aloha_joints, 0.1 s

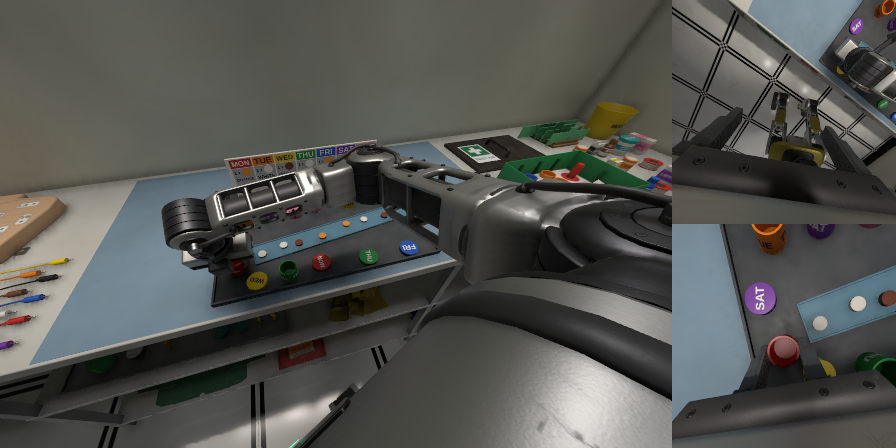R joints 71 17 -87 95 -128 91 -81, 473 -40 36, 32 -12 -94, -36 -93 0, 38. L joints 145 43 -104 113 -44 98 -112, 305 154 373, 0 0 -100, 0 -100 0, 110. Torso joints 406. Base. Head -37 46. Camera 105 -48 460, 56 -42 -72, -60 -80 0
[2.528, 0.751, -1.808, 1.966, -0.773, 1.717, -1.951, 1.00, 1.239, 0.300, -1.527, 1.653, -2.239, 1.594, -1.416, 0.35, 0.406, 0.000, 0.000, 0.000, -0.640, 0.800]

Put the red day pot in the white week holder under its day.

[2.528, 0.752, -1.808, 1.966, -0.773, 1.717, -1.951, 1.00, 1.260, 0.306, -1.512, 1.645, -2.218, 1.601, -1.438, 0.31, 0.406, 0.000, 0.000, 0.000, -0.638, 0.799]
